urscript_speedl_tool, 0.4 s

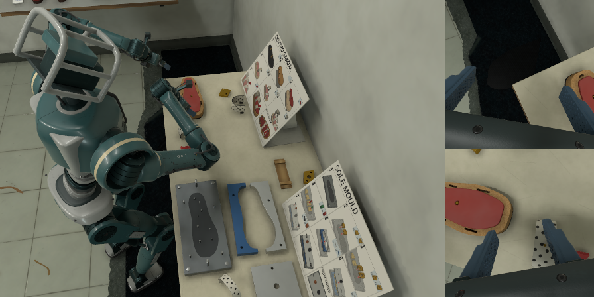R -115 1133 1051, 42 85 32, 60 0 -80, 58. L -278 1142 1342, 25 81 52, 89 1 -45, 110. Base. Camera 1251, 2 80 60, 100 -2 0

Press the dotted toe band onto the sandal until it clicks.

speedl(in_tool([-0.062, 0.069, 0.007, -0.30, -0.01, 0.48]), a=5) # right
rq_move(120) # right
speedl(in_tool([0.000, 0.000, 0.000, 0.00, 0.00, 0.00]), a=5) # left
rq_move(0) # left
set_base([0.000, 0.000, 0.000])
